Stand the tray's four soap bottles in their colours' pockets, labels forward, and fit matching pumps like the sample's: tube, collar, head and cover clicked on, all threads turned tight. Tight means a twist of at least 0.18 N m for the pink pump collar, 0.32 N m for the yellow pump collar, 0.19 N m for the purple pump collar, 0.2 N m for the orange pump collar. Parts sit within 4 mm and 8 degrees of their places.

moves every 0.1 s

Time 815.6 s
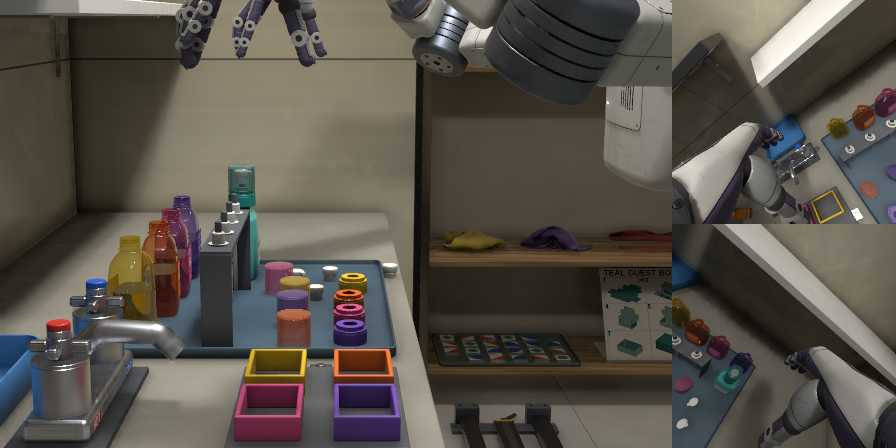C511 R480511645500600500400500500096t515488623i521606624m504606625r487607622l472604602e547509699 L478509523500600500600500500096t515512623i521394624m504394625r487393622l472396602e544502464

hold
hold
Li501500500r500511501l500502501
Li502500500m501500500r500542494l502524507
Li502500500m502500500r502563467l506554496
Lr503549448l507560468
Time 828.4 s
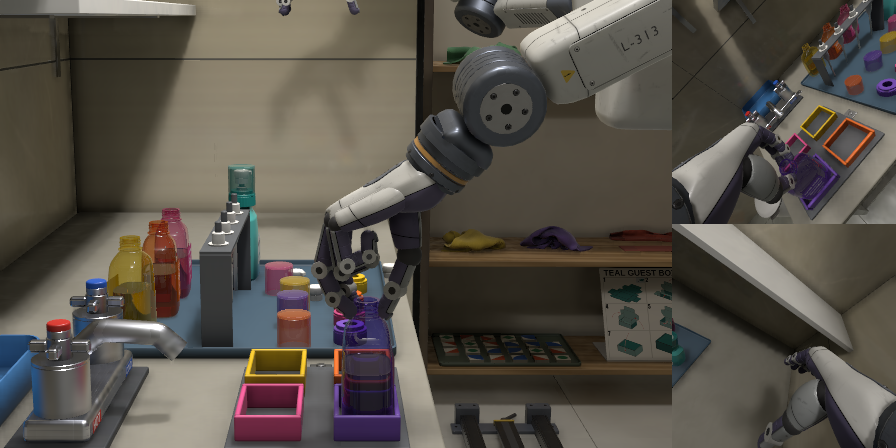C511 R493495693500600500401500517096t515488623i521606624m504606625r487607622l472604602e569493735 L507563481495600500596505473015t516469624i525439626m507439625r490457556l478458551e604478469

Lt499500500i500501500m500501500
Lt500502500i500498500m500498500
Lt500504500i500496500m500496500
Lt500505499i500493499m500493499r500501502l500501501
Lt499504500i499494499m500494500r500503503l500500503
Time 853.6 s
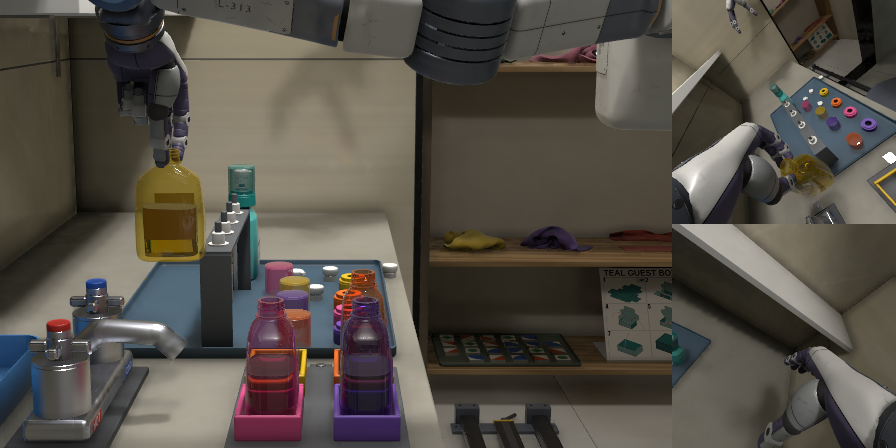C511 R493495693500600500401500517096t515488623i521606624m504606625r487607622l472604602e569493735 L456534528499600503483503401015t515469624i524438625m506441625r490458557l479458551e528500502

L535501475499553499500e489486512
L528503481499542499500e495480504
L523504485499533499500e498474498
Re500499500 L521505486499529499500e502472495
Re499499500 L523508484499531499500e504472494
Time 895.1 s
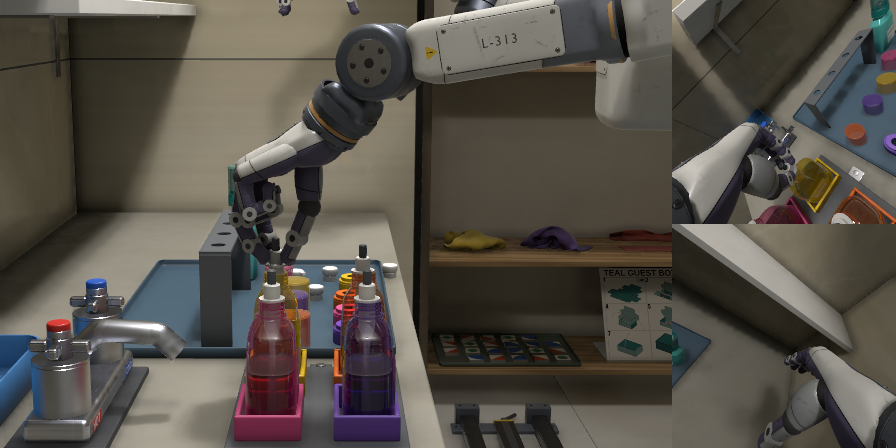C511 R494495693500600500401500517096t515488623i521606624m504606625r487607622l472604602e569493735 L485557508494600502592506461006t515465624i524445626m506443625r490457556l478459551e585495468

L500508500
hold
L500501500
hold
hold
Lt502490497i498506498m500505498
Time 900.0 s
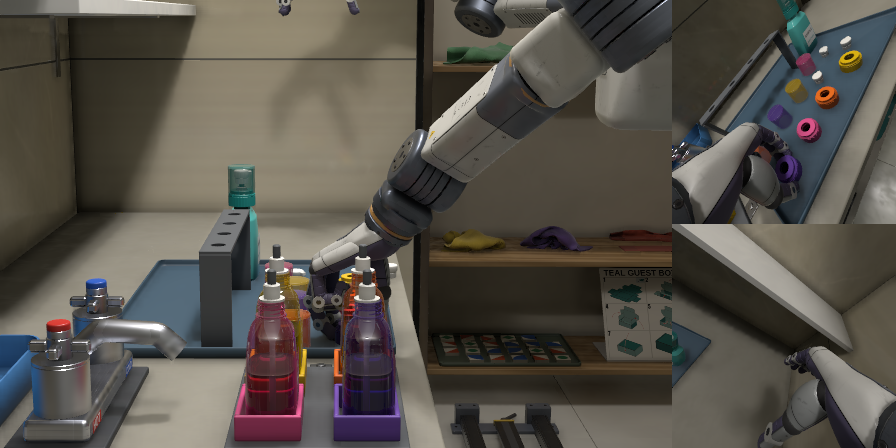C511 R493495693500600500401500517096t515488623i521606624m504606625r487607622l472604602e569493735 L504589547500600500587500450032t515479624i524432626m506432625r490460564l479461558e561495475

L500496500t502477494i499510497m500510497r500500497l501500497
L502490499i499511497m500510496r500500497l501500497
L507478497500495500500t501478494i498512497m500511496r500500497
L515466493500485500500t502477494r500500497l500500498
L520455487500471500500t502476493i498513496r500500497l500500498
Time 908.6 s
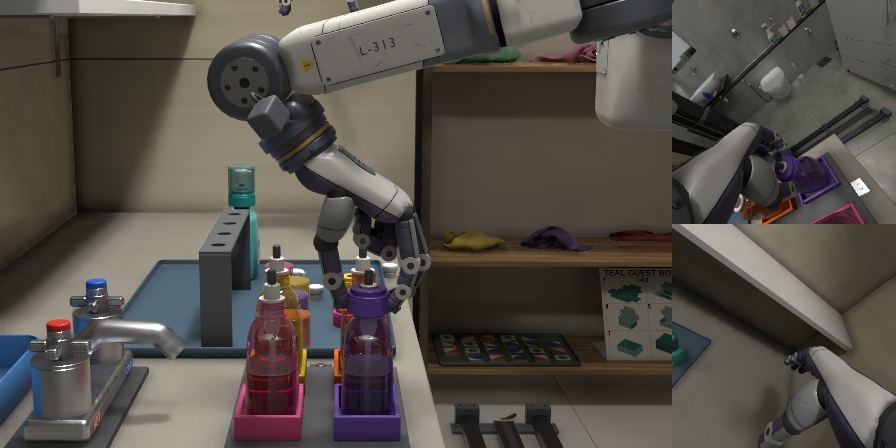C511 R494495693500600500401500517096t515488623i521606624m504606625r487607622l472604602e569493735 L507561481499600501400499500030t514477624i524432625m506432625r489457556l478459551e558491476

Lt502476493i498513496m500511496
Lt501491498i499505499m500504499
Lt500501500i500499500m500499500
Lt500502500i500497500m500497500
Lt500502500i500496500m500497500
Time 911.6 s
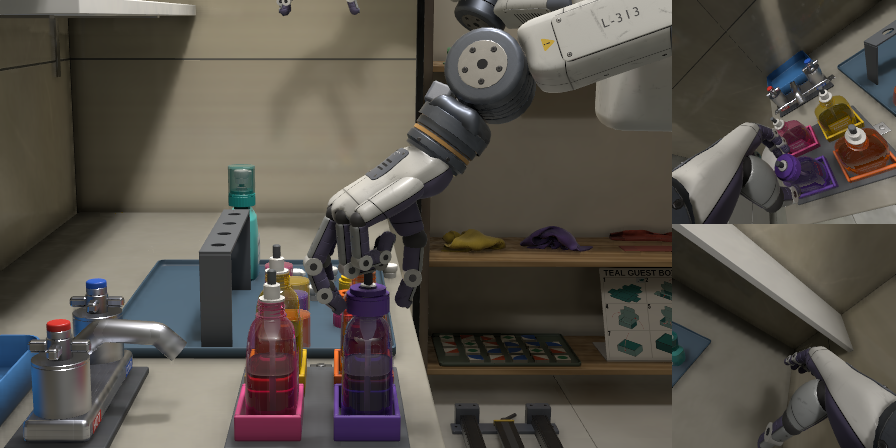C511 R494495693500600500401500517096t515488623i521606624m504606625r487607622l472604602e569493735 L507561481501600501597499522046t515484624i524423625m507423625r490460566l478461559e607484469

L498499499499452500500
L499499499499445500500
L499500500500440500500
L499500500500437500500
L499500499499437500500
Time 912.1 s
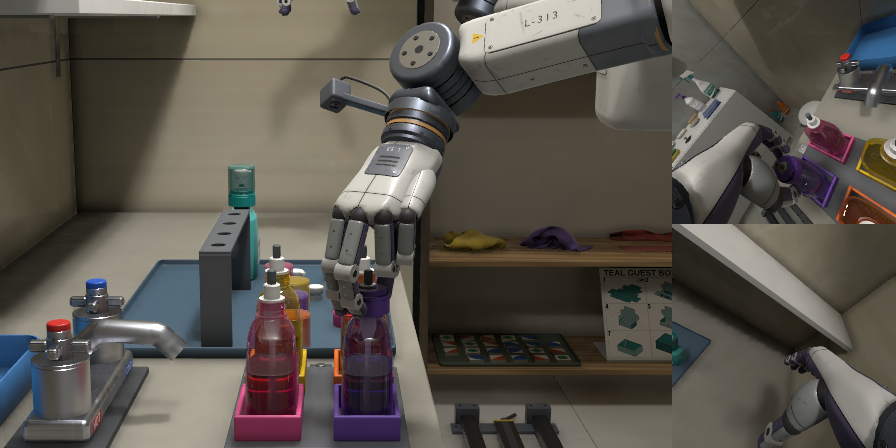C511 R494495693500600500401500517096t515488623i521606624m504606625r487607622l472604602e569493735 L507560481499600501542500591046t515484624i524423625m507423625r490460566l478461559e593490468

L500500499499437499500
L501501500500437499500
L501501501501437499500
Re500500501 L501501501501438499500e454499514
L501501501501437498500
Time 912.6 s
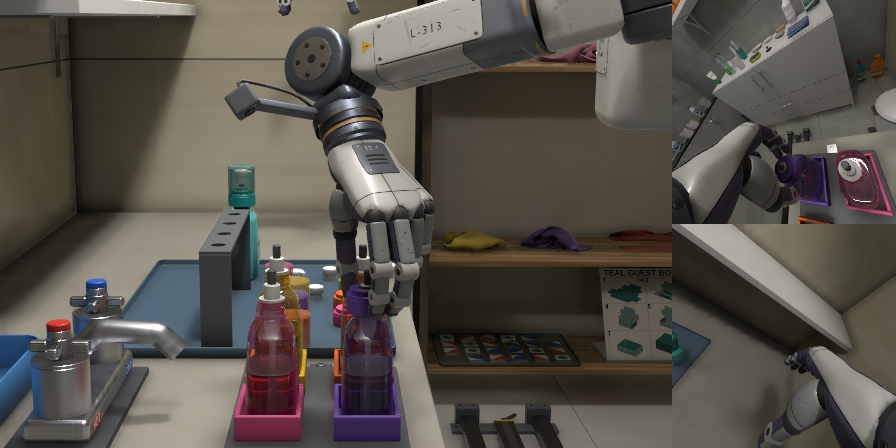C511 R493495693500600500401500517096t515488623i521606624m504606625r487607622l472604602e569493735 L507561481499600500445499584046t515484624i524423625m507423625r490460566l478461559e569491472

L500500501500444498500t500495500i500505500m500504500
L500501501500461499500
L500500501500480500500t500495500i500505500m500504500
Lt500496500i500505500m500504500
Lt500496500i500505500m500504500
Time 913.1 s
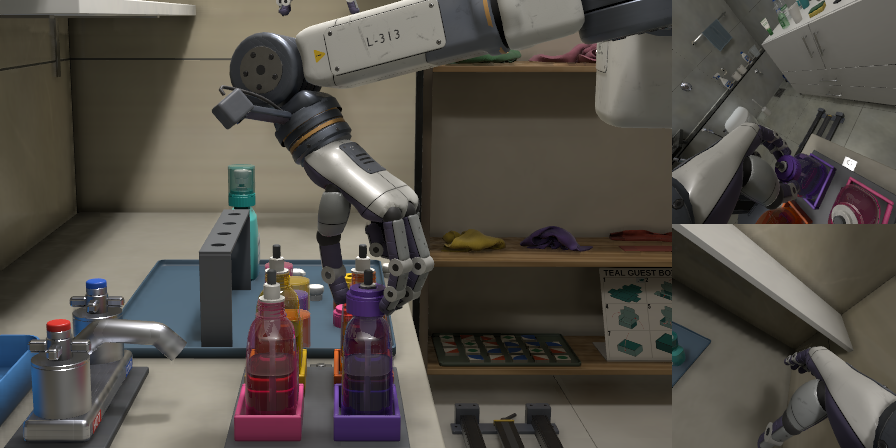C511 R494495693500600500401500517096t515488623i521606624m504606625r487607622l472604602e569493735 L507561481500600500413500550035t515479624i524429626m507428625r490460566l478461559e560491475

Lt500501500i500501500m500504500
Lt500497500i500502500m500501500
Lt501484496i499508498m499506498r500500498l501500499
Lt502472492i498513496m499511496r500500497l501500497
Lt503469490i498516496m499514495
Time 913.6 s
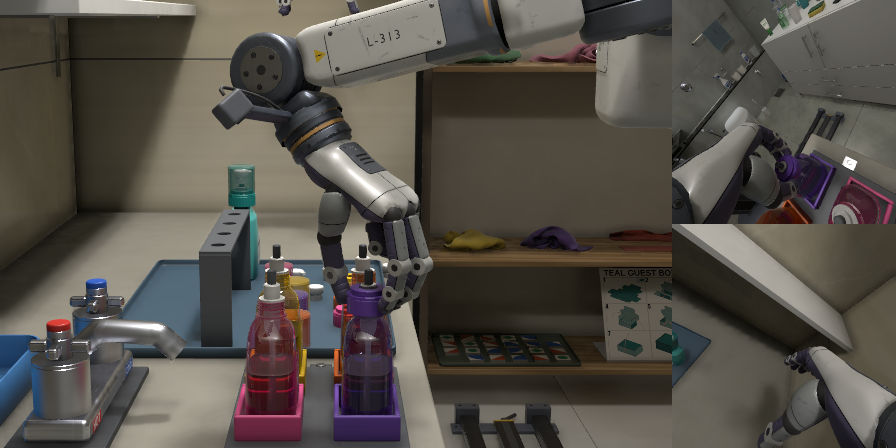C511 R493495693500600500401500517096t515488623i521606624m504606625r487607622l472604602e569493735 L507561481500600500413500550031t515477624i524430625m506430625r490460563l479461557e560491475

L500500500500501500500t503469490i498517495m500515495r500500497l501500497
L500501500500510500500t503470490r500500497
L500501500500522500500l500500498
L500502499500537500500r499500497l500500498
L500502499500547500500
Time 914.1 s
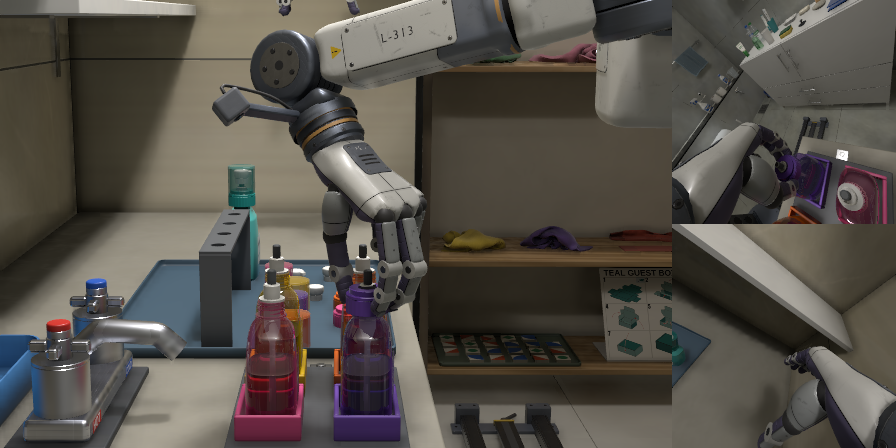C511 R494495693500600500401500517096t515488623i521606624m504606625r487607622l472604602e569493735 L507561481500600500434500575031t515477624i524431625m506431625r490460559l479461554e563491474

L501501499500553500500r500499497l500499498
L501501500500555500500
L500502499500555500500
L500502499500556500500t503469489r499499499l500499499
L500502499500556500500
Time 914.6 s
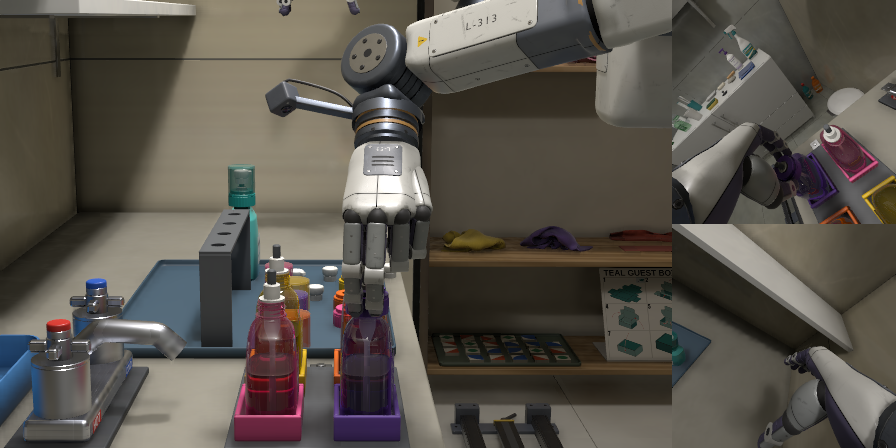C511 R494495693500600500401500517096t515488623i521606624m504606625r487607622l472604602e569493735 L507561481500600500517500599031t515477624i524431625m506431625r490459557l478459552e580490469

L501502500500556500500
L500502500500555500500r500499499l500499499
L501502500500555500500
L501502500500555500500
L501502499501555500500
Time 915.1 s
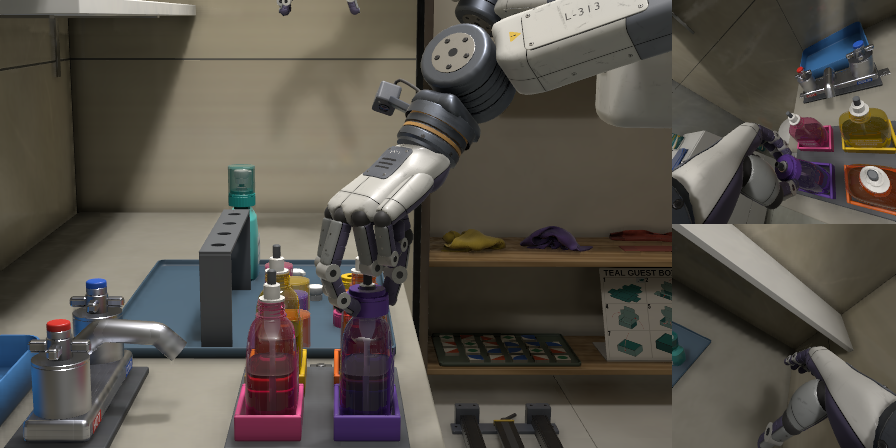C511 R494495693500600500401500517096t515488623i521606624m504606625r487607622l472604602e569493735 L507561482501600500587499548031t515476624i524431625m506431625r490458556l478458551e601485468

L501502499502554500500
L500501500506548501500
L499501502512538501500
L500501503512537499500
L501502502506548499500
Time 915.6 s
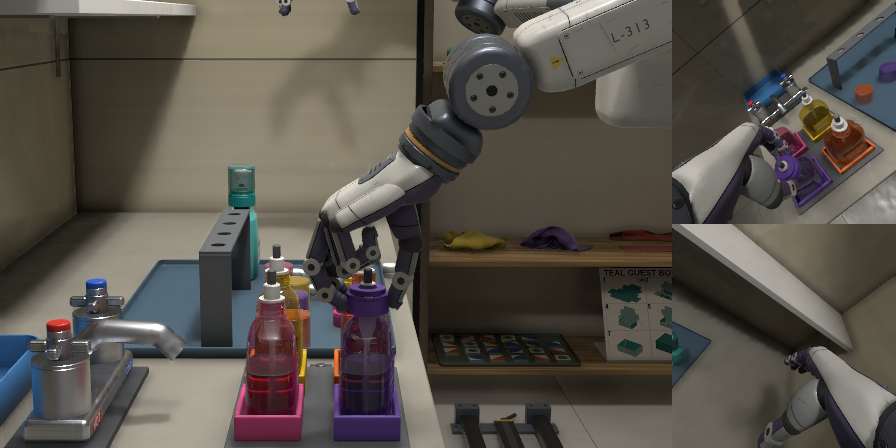C511 R494495693500600500401500517096t515488623i521606624m504606625r487607622l472604602e569493735 L507561482504600509598498480031t515476624i524431625m506431625r490458556l478458551e604480469

L501503500497565502500
L500503498492575507500
L500503498495573507500
L500502499499564504500
L500502499500557500500
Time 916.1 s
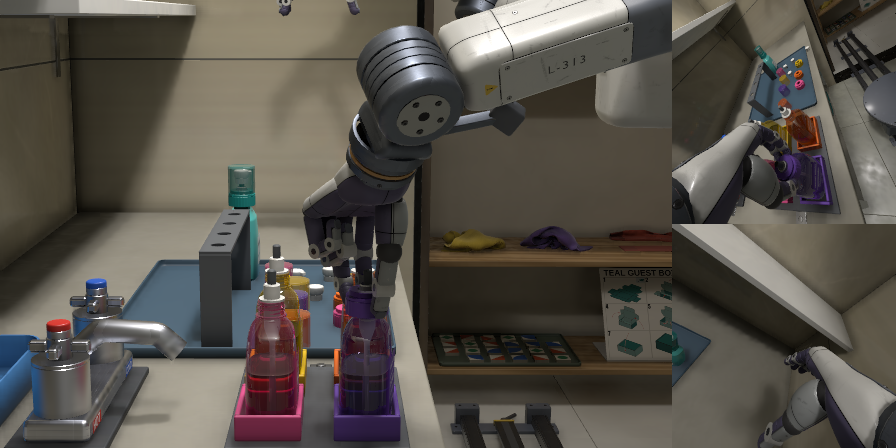C511 R494495693500600500401500517096t515488623i521606624m504606625r487607622l472604602e569493735 L507561481499600499538500408031t515476624i524431625m506430625r490458556l478458551e589489468

L500502499500556499500
L500502499500556499500
L500502500500556498500
L500502500500554498500
L500502500500552499500
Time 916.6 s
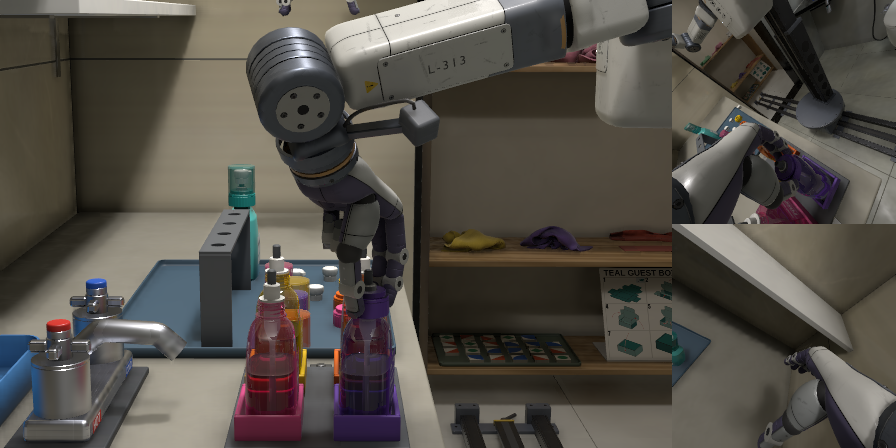C511 R493495693500600500401500517096t515488623i521606624m504606625r487607622l472604602e569493735 L507561481499600500444500417031t516476624i524431625m506431625r490458556l478458551e568492472

L500501499500547499500
L500501499499543499500
L500502499499539499500t498470489m500512495r500499500
L501502499499538499500t494470489
L501501499500531499500
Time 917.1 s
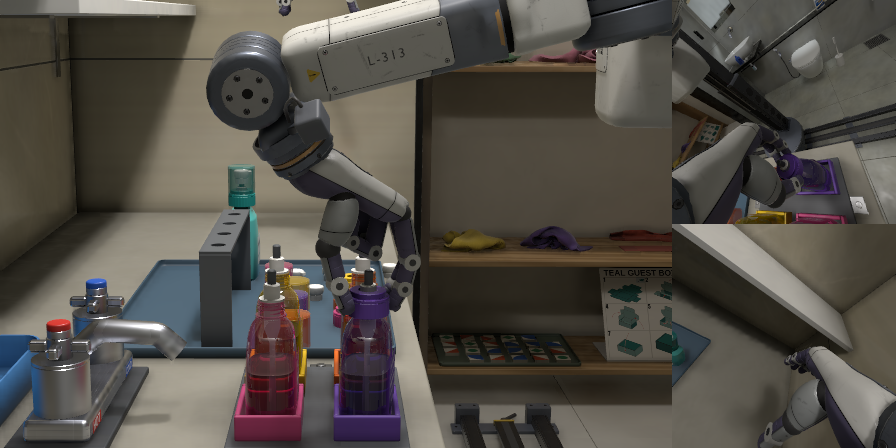C511 R493495694500600500401500517096t515488623i521606624m504606625r487607622l472604602e569493735 L507561482499600500405499469029t525476624i523430625m505434624r490457556l478458551e559493476

L500500499500500500500t489470490i499518495m501510496
Lt486470490
hold
hold
L500501500t488470489i498517495
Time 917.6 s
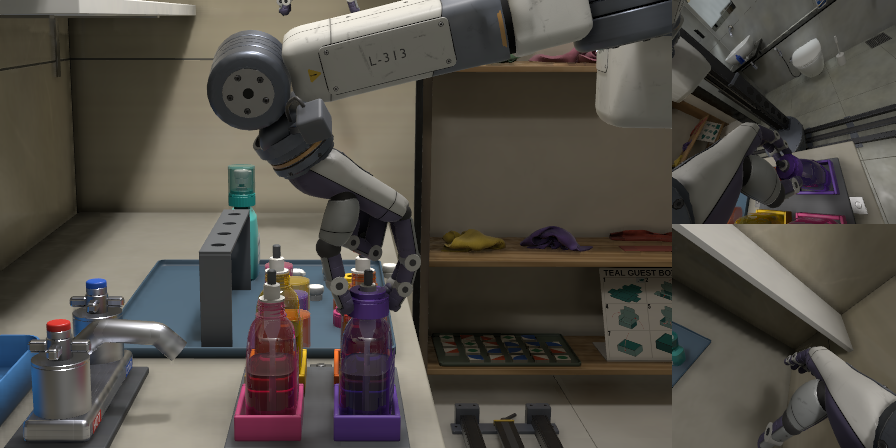C511 R494495693500600500401500517096t515488623i521606624m504606625r487607622l472604602e569493735 L507561481499600500407499462029t522476624i524430625m505433624r490457556l478458551e559493476

Lt490471490i498516496
Lt493486496i499508498m501505498
Lt500501500i501500500m500499500
Lt500502500i500498500m500498500
Lt499504500i500496500m500495500
Lt497506500i499494500m500493500r500502502l500501502
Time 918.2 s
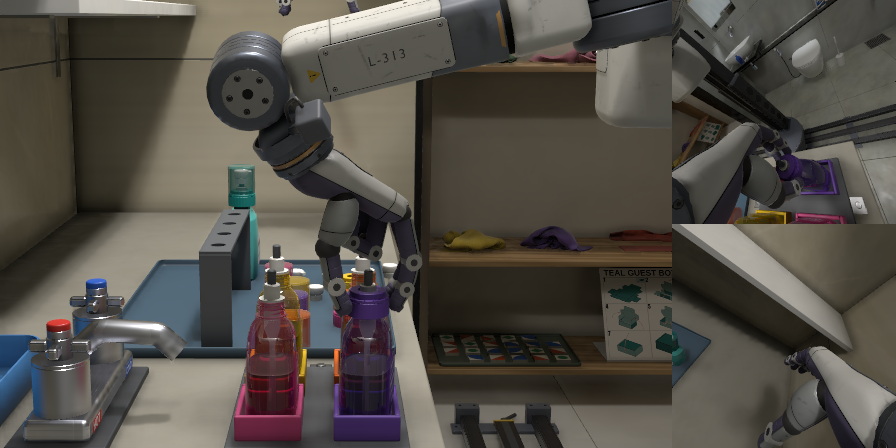C511 R494495693500600500401500517096t515488623i521606624m504606625r487607622l472604602e569493735 L507561482499600500407499463034t523478624i525428626m505431624r490457556l478458551e559493476

Lt495505500i499496500m501493501r500503504l500501503
Lt495502500i500499500m501497501r500502507l501502506
Lt496501500i500499500m501498501l501501504
L500494500t497503500i500497500m500497500l500500503
L500485500m500497500r500500502l500500502
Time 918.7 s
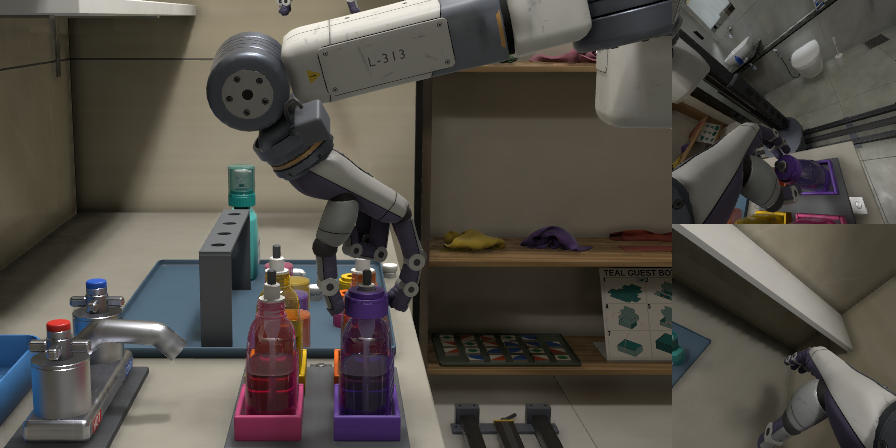C511 R493495693500600500401500517096t515488623i521606624m504606625r487607622l472604602e569493735 L507561481499600500407499463046t516484624i524423626m506423625r490459563l478460557e559493476

L500474502t499502500r500500502
L499467506r500500502
L498468518500499500500r500500502l501500501
L496475533500497500500
L495488549500487500500l500500501e495496501
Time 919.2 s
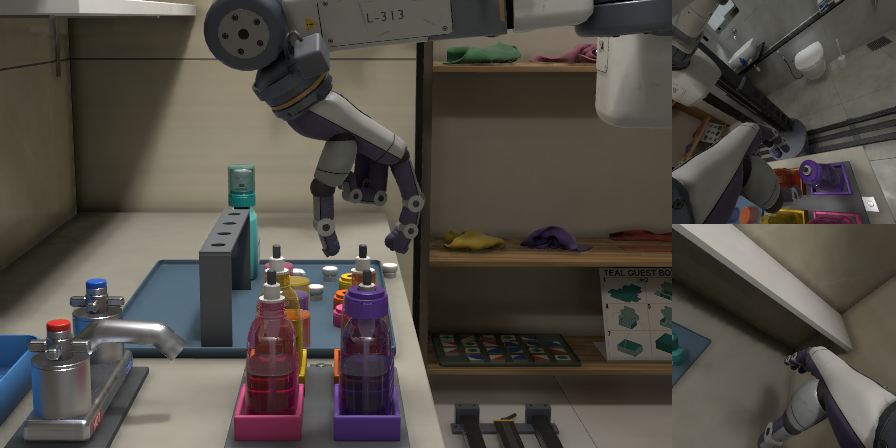C511 R494495693500600500401500517096t515488623i521606624m504606625r487607622l472604602e569493735 L506549486499600500407499463050t515486624i524421625m506421625r490460566l479460559e560491475

L493500561500475500500e497498501
L494509568500462500500e501499499
L495516570501453500500
L497521570501446500500
L499525568501442500500
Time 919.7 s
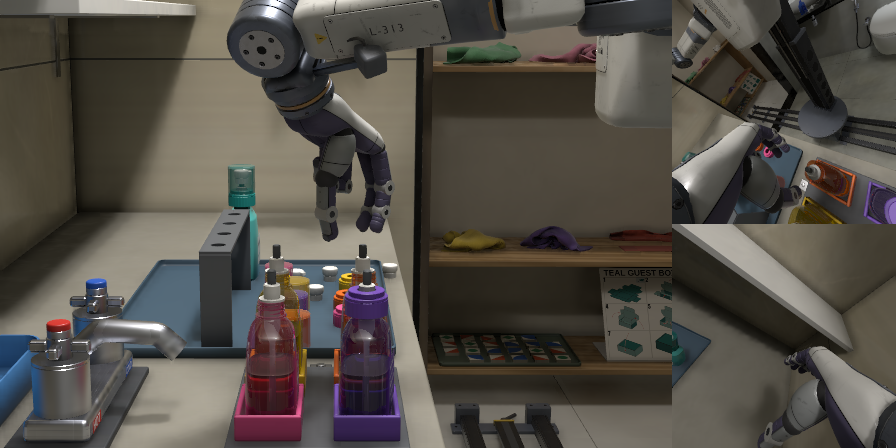C511 R493495693500600500401500517096t515488623i521606624m504606625r487607622l472604602e569493735 L504552518499600498445498417050t515486624i524421625m506421625r490460566l478460559e562491475

L500526565501443500500
L500526560501445501500
L500525555501450501500
L501523546502459501500
L502521539502467501500
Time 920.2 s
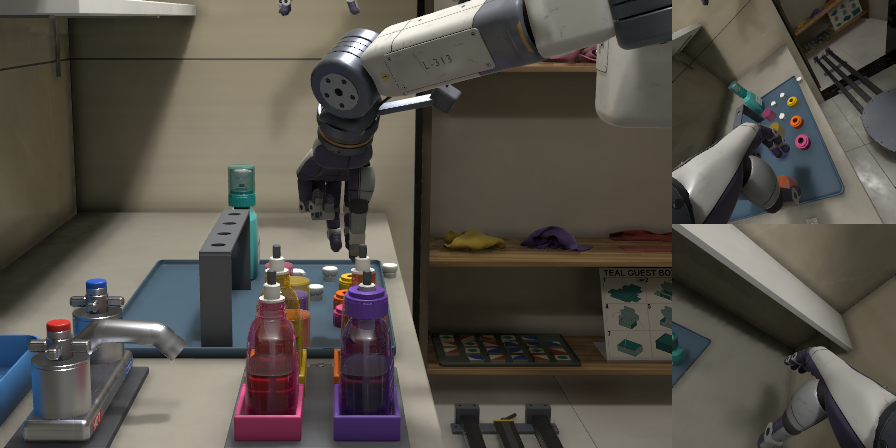C511 R494495693500600500401500517096t515488623i521606624m504606625r487607622l472604602e569493735 L504563545501600498525498403050t515486624i524421625m506421625r490460566l478460559e567492473

L502521534501471501500
L502523534501473501500
L503526535501475501500
L503529534501477501500
L502528524501482501500
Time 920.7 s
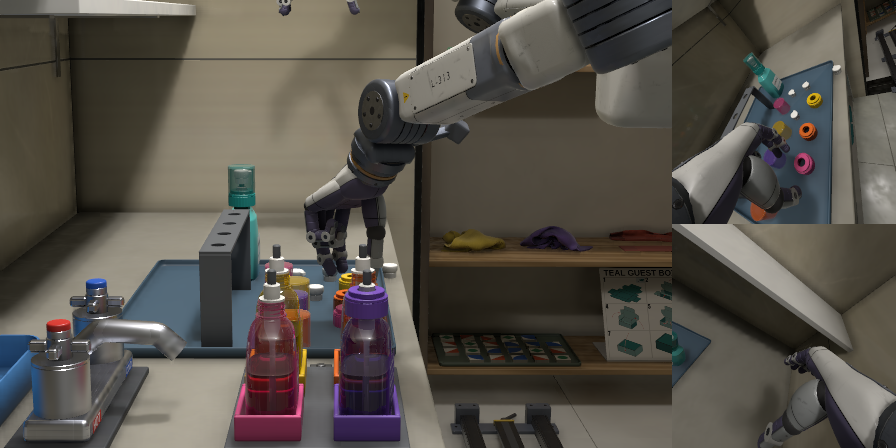C511 R494495693500600500401500517096t515488623i521606624m504606625r487607622l472604602e569493735 L505575561501600500562499422050t515486624i524421625m506421625r490460566l478460559e559497476

L500524513500489501500e490519507
L499515503500495501500
L500507500
hold
hold
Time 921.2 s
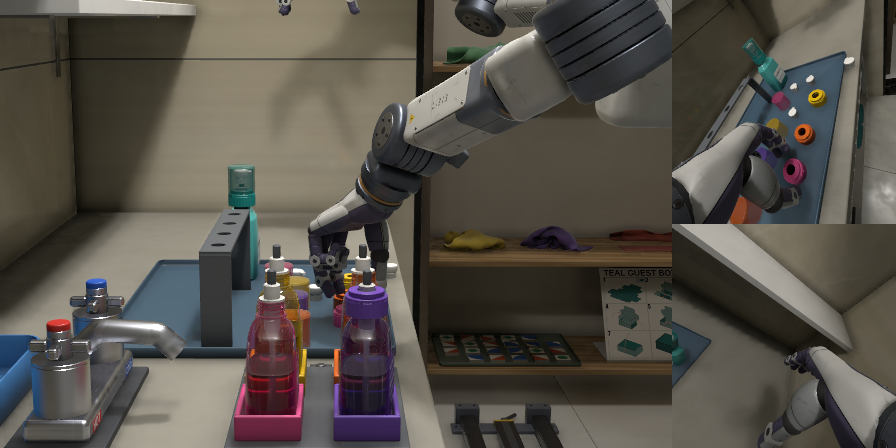C511 R494495693500600500401500517096t515488623i521606624m504606625r487607622l472604602e569493735 L506581565500600500570500428050t515486624i524421625m506421625r490460566l478460559e557503478

hold
L498507499
L497513498t500495500i500505500m500505500
L497519498500499499500
L499519499t500495500i500505500m500505500
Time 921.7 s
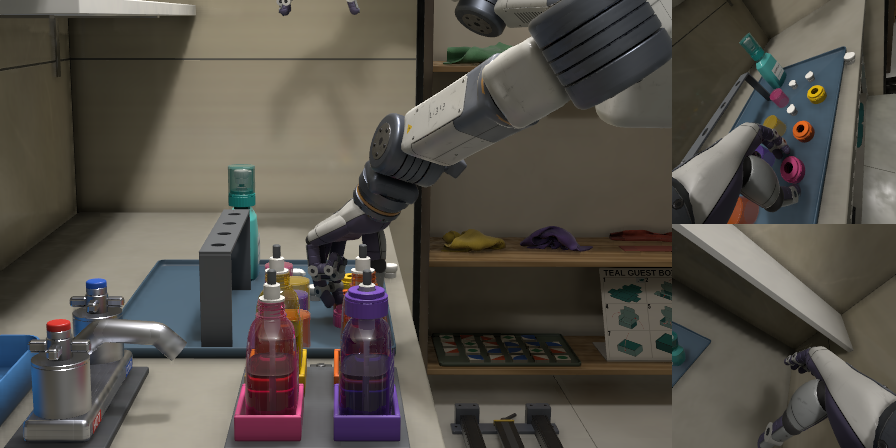C511 R494495693500600500401500517096t515488623i521606624m504606625r487607622l472604602e569493735 L505585564500600500570500429043t515483624i524425626m506425625r490460566l478460559e556504479

L500513500t500496500i500505500m500505500
Lt500496500i500506500m500505500
Lt500496500i500506500m500505500
Lt500501500i500506500m500505500
Lt500495499i500503499m500503499
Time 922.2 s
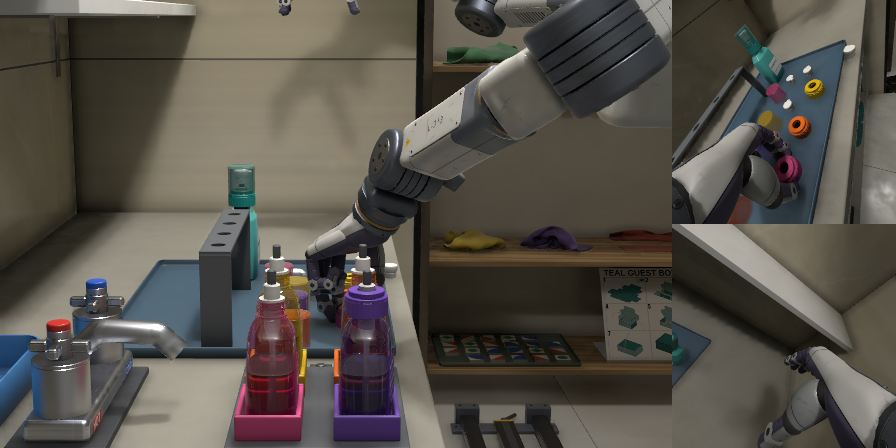C511 R494495693500600500401500517096t515488623i521606624m504606625r487607622l472604602e569493735 L505589564501600500570500429034t515480625i524431626m506431626r490460566l478460559e555506480

L499500500t501481496i499507498m500507497r500500497l501500498
Lt503469491i498512496m500511495
L500495500t503468490i498514496m500513495r500500497l501500497
L500486500i498516495m500515494r500500497
L500470498500495501500t503469490i498517495r500500497l500500498
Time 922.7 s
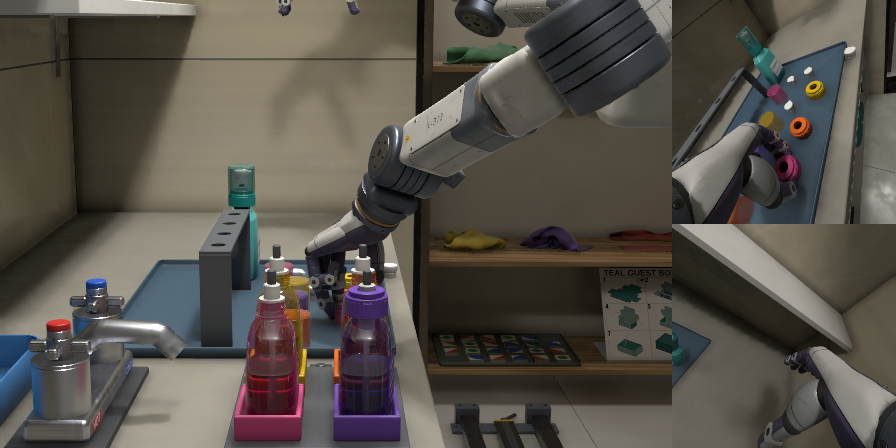C511 R493495693500600500401500517096t515488623i521606624m504606625r487607622l472604602e569493735 L505587564501600500571500429030t515477624i524432625m506432625r490460563l479460556e556505479

L499454495500486500500r500500497l500500498
L499442487500473500500i497516495r500500497l500499498
L497438477500459500500
L495443465499448500500r500499497l500499498
L493454455500441500500
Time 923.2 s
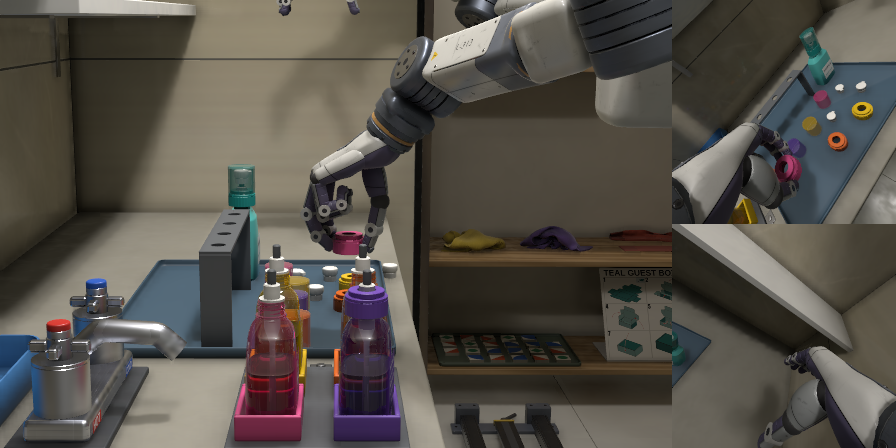C511 R494495693500600500401500517096t515488623i521606624m504606625r487607622l472604602e569493735 L504562556500600500595500470030t515477624i524432625m507432625r490460558l479459553e563497475

L491467447500438500500
L490478444500437500500r500499499l500499498e494494502
L488485443499436499500
L487488444499437499500
L486490444499437499500t504469489r499499499
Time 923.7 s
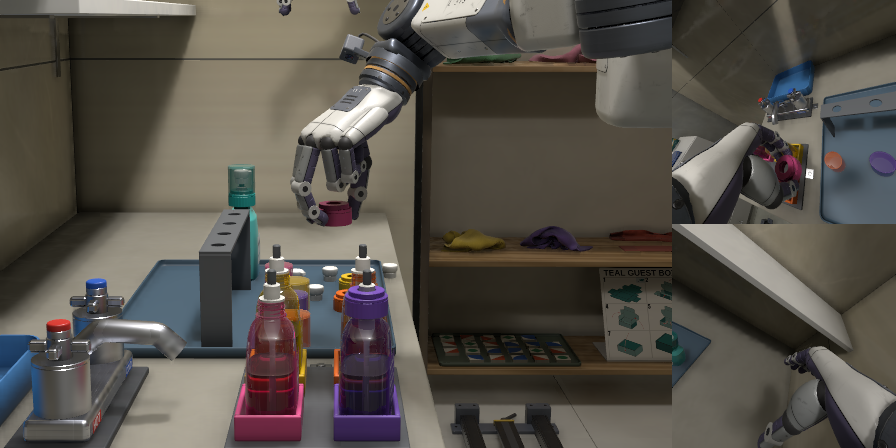C511 R494495693500600500401500517096t515488623i521606624m504606625r487607622l472604602e569493735 L499550531500600501576499565030t515477624i524432625m507432625r490458557l478458551e561495475

L486489444499437499500
L486490448499442499500
L487490455499451499500e484496508
L488492463499460499500e485482506
Re499501500 L489491464499462500500e487472506
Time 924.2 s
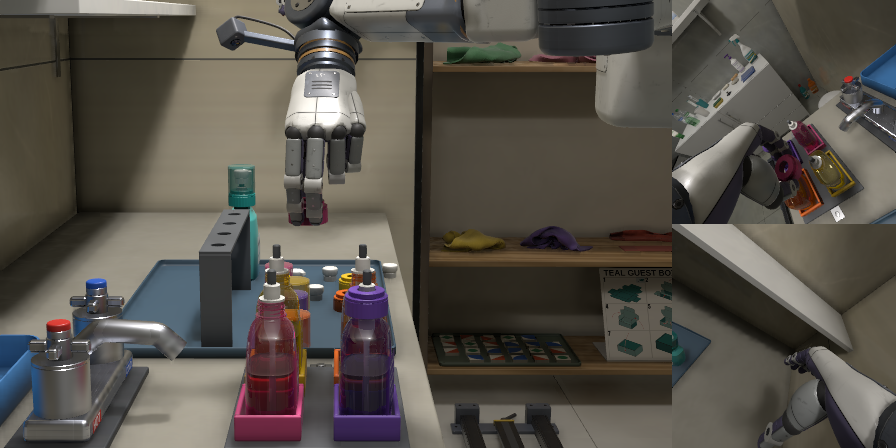C511 R493495693500600500401500517096t515488623i521606624m504606625r487607622l472604602e569493735 L492546508500600501499499600030t516477624i524432625m507432625r490458556l478458550e554494479

Re499500500 L487490453499456500500e487470507
L484490442500451500500e486475509
L485496442500456500500e487484509
L489505452500467500500e488494508
L494513470499481500500
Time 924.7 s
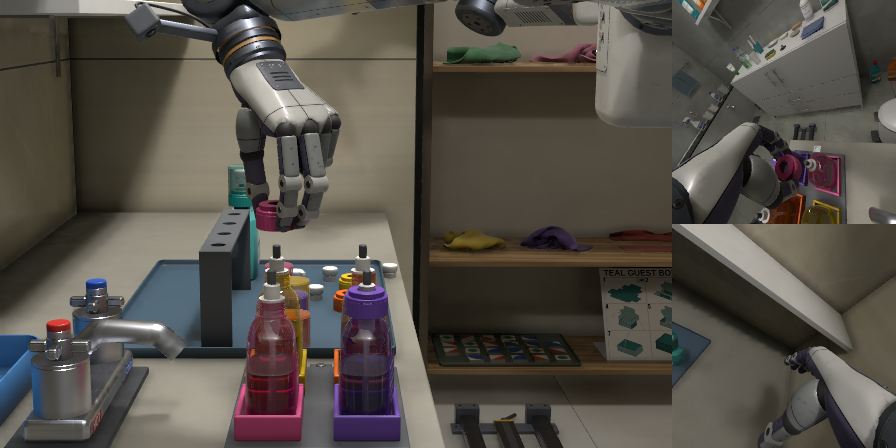C511 R493495693500600500401500517096t515488623i521606624m504606625r487607622l472604602e570493736 L486543485500600501436500577030t516477624i524432625m507432625r490458556l478458550e548484482

L497514486499491500500
L499511497499497500500
hold
hold
hold
hold
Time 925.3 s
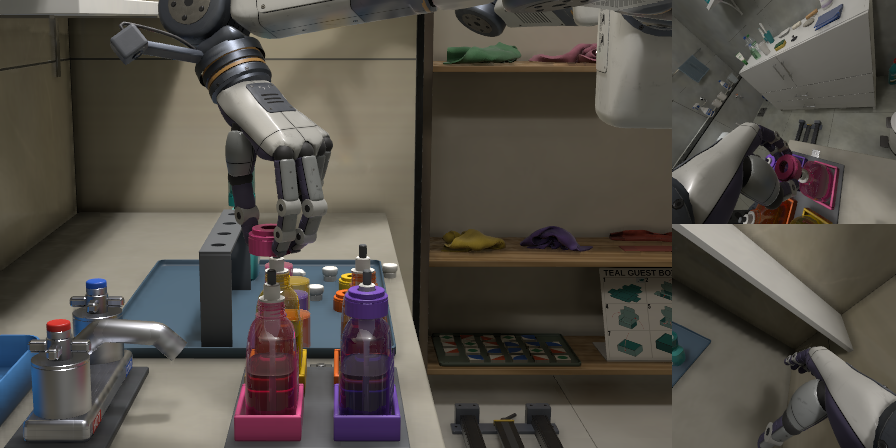C511 R494495693500600500401500517096t515488623i521606624m504606625r487607622l472604602e569493735 L485547481500600500430500571030t516477624i524432625m507432625r490458556l478458550e546485484

L500506501
L500512501
L500517502500500501500
L500517501
L500516501
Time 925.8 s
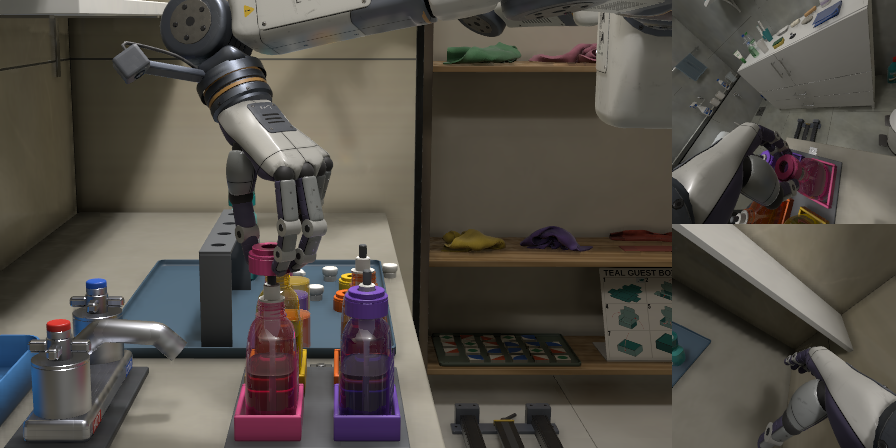C511 R493495693500600500401500517096t515488623i521606624m504606625r487607622l472604602e569493735 L485552482499600500430500571030t516477624i524432625m507432625r490458556l478458550e546487484

L500515501
L500513501
L500511500
L500507500
L500504500
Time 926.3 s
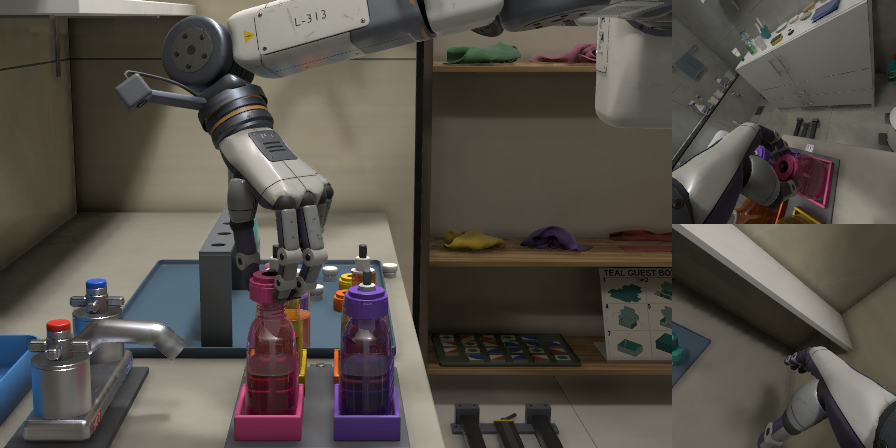C511 R493495693500600500401500517096t515488623i521606624m504606625r487607622l472604602e569493735 L485558482499600500430500571030t516477624i524432625m507432625r490458556l478458550e545489484

L499501499
L499499499
hold
L499500499
L500502499
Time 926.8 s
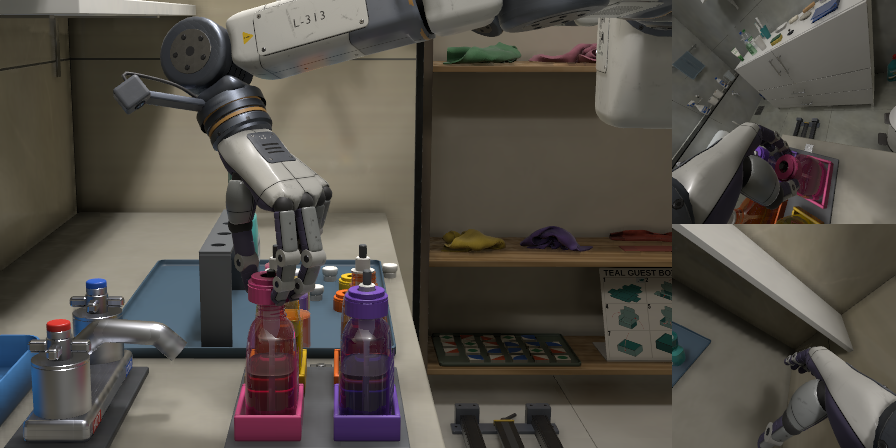C511 R493495693500600500401500517096t515488623i521606624m504606625r487607622l472604602e569493735 L485558482499600500430500571030t516477624i524432625m507432625r490458556l478458550e545489484

L500503500
L500503500
hold
L500501500
hold
hold
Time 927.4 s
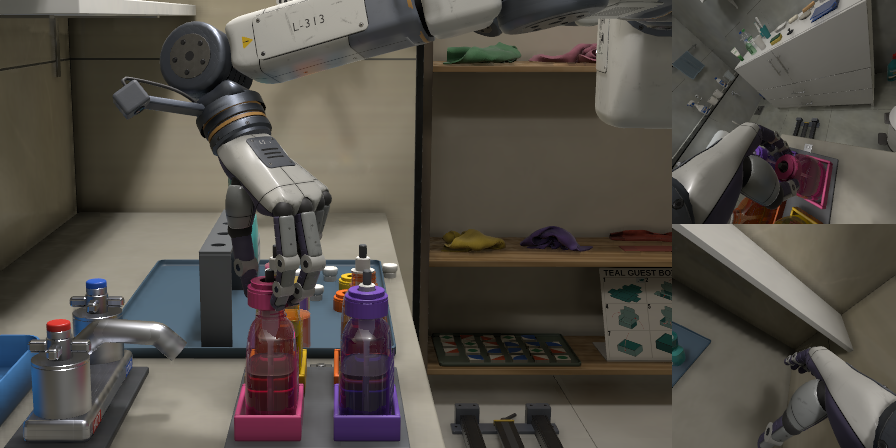C511 R493495693500600500401500517096t515488623i521606624m504606625r487607622l472604602e569493735 L485559481499600500430500571030t516477624i524432625m507432625r490458556l478458550e545489485

L500501500500504500500
L500504500500512500500
L500505500500524500500
L500504499500539500500
L500503499500549500500
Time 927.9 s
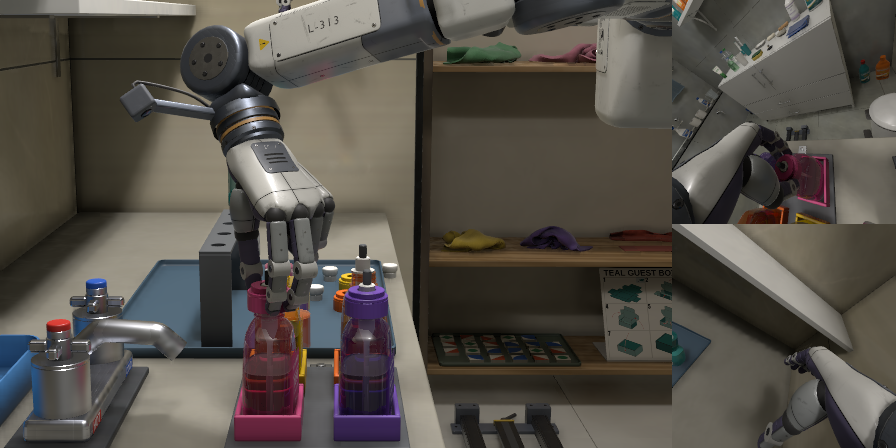C511 R493495693500600500401500517096t515488623i521606624m504606625r487607622l472604602e569493735 L485561481500600500452500588030t516477624i524432625m506432625r490458556l478458550e549489482

L500502500500553500500
L500502500500554500500
L500501500500555500500
L500501500500555500500
L500502500500555500500
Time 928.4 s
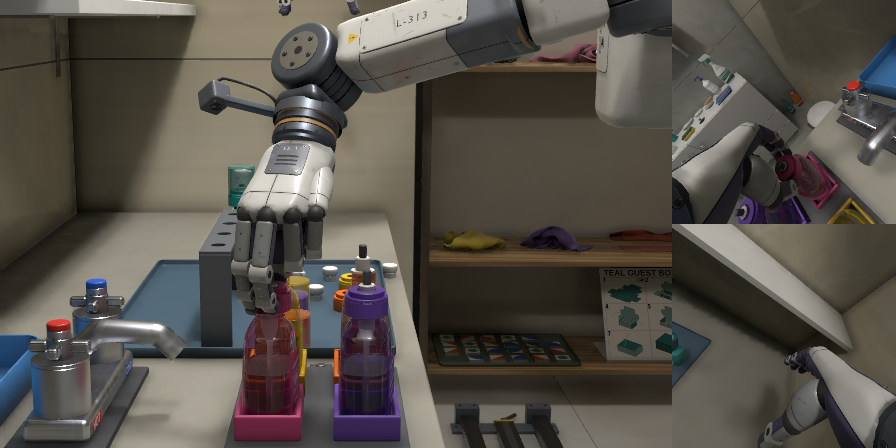C511 R494495693500600500401500517096t515488623i521606624m504606625r487607622l472604602e569493735 L485561481500600500536500593030t517477624i524432625m506432625r490458556l478458550e568490472

L500502500500554500500
L501502500500555500500
L501502500500555500500t501469490i497517495m499514495r500499500
L501502500500555500500
L501502500501553501500
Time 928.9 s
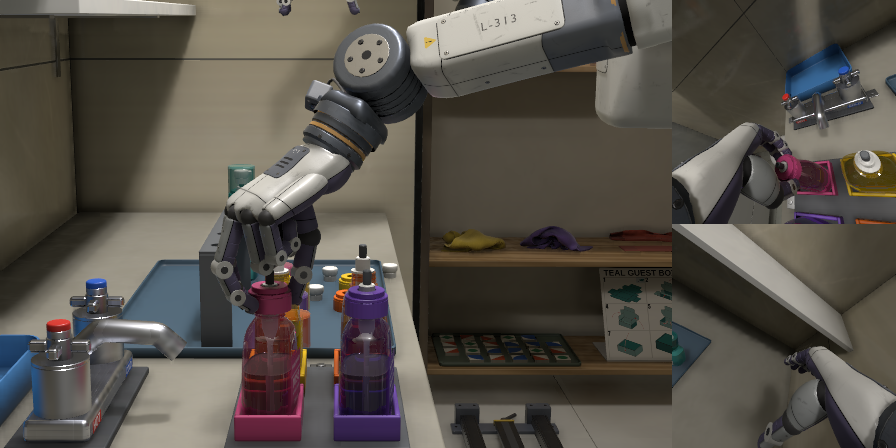C511 R494495693500600500401500517096t515488623i521606624m504606625r487607622l472604602e569493735 L485561482501600500595500532030t517476624i524431625m505432625r490457556l478458550e585490468

L501501500505548501500
L501501501507545500500
L501502501506547499500
L500502500500556500500
L500503498495564503500
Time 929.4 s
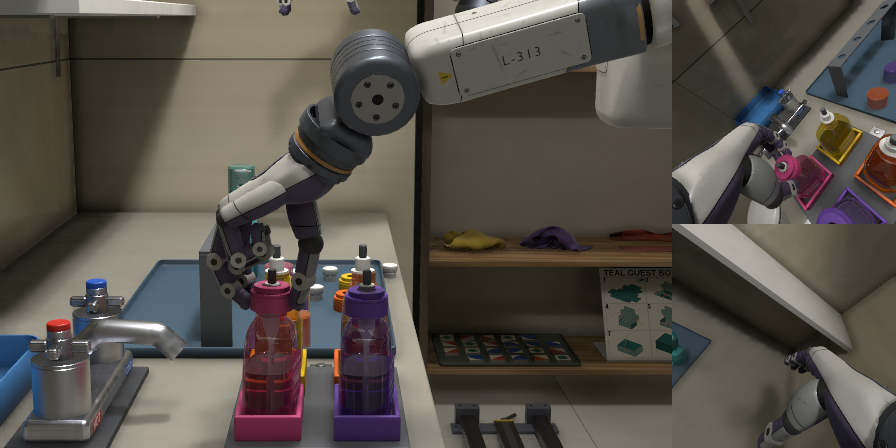C511 R494495693500600500401500517096t515488623i521606624m504606625r487607622l472604602e569493735 L485561482502600504590500456030t516476624i524432625m505432625r490457556l478458550e583490469

L500502498496565504500
L500502499498559502500
L500502499500556500500
L500502499500555499500
L500502499500555499500t501470490
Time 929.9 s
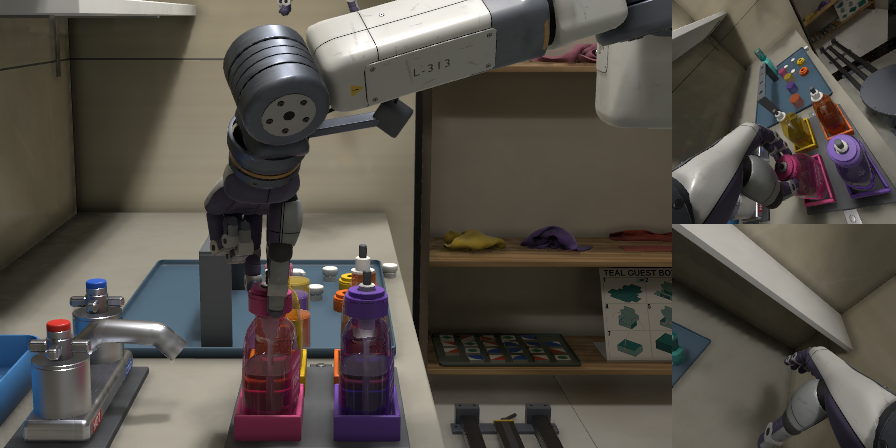C511 R494495693500600500401500517096t515488623i521606624m504606625r487607622l472604602e569493735 L485561481499600500514500401030t516476624i524432625m505432625r490457556l478458550e560492475

L500502500499554499500
L500502500499554499500
L500502500499554499500
L500501500499555499500
L500501500499554499500
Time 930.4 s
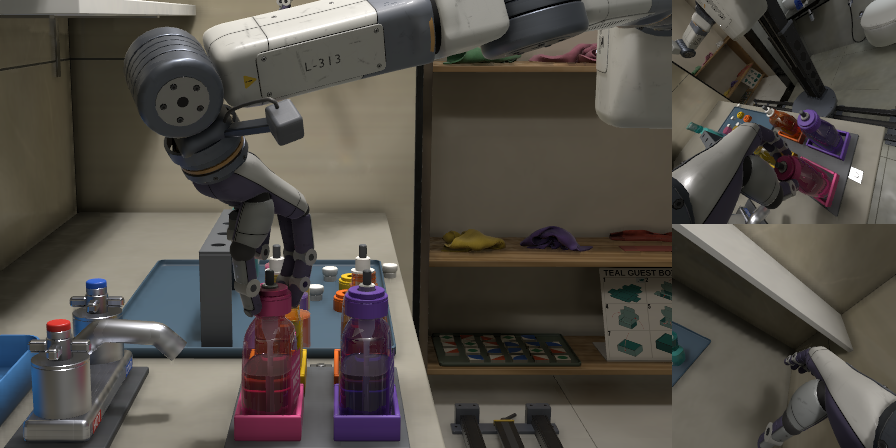C511 R494495693500600500401500517096t515488623i521606624m504606625r487607622l472604602e569493735 L485561481499600500433499425030t515477624i524432625m505432625r490457556l478458550e540495489

L500501500499550499500
L500501500499543499500
L500501500500528500500
L500501500500514500500
hold
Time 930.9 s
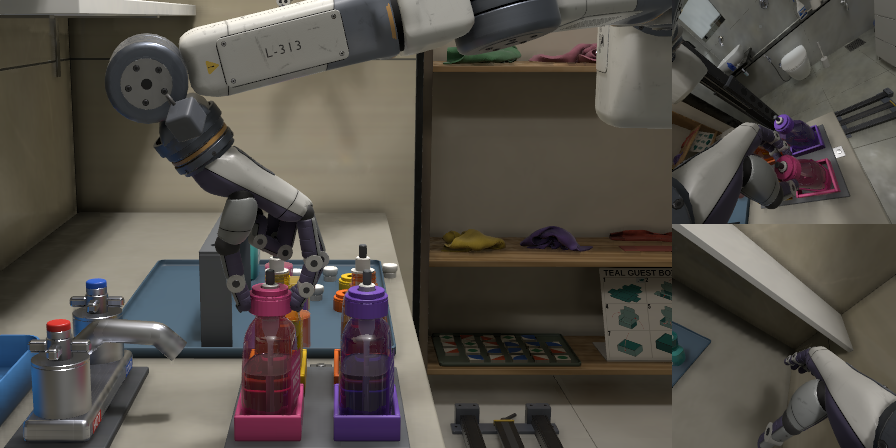C511 R494495693500600500401500517096t515488623i521606624m504606625r487607622l472604602e569493735 L485561481499600500403499474030t515477624i524432625m505432625r490457556l478458550e536494492

hold
Lt501475492i498514496m501511496
Lt500490498i499505499m500504499
Lt500501500i500499500m500499500
Lt500503500i500497500m499497500
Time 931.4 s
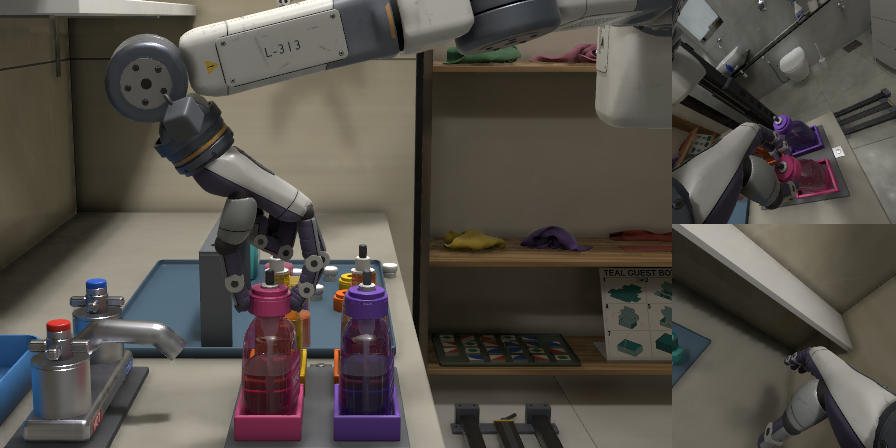C511 R494495693500600500401500517096t515488623i521606624m504606625r487607622l472604602e569493735 L485561481499600500403499475032t515478624i524431625m505431625r490457556l478458550e536494492

Lt500503500i500496500m500496500
hold
L500500500500499500500t500505500i500495500m500495500r500501501l500500501
L500499500500495499500t500504500i500495500m500495500r500502503l500502504
L499498499500489499500t500502500m501496500r500503504l501503504
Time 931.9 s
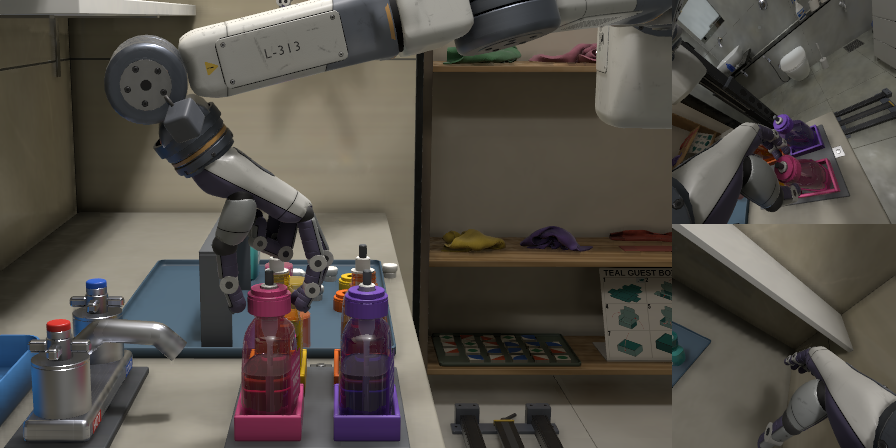C511 R494495693500600500401500517096t515488623i521606624m504606625r487607622l472604602e569493735 L485561481499600500403499474043t515483624i524425625m505425625r490458557l478458551e536494492

L499498499500472499500r500501506l501501503
L499499500500454500500r500501505l500500502e506503494
L500500499500441500500r500501503l500500502
L501500499500438500500r500500502
L501500499500438500500r500500502l501500502
